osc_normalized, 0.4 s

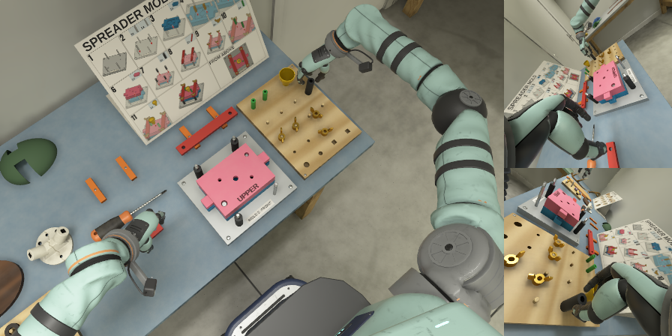R 532 -440 60, 0 -1 -100, 49 87 -1, 15, tips 13 20 104, 13 59 105, 6 37 62. L 436 85 147, 0 0 -100, -52 86 0, 27, tips 13 -12 105, 13 -67 105, 6 -37 62. Base. Camera 191 33 959, 27 -22 -94, -64 -77 0

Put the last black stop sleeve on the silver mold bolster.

[-0.001, 0.001, -0.039, 0.000, 0.000, 0.004, 0.82, 0.001, 0.032, 0.000, 0.001, -0.022, 0.000, 0.000, 0.000, 0.000, 0.000, 0.000, 0.000, 0.000, 0.000, 0.000, 0.32, 0.000, 0.000, 0.000, 0.000, 0.000, 0.000, 0.000, 0.000, 0.000, 0.000, 0.000, 0.000]
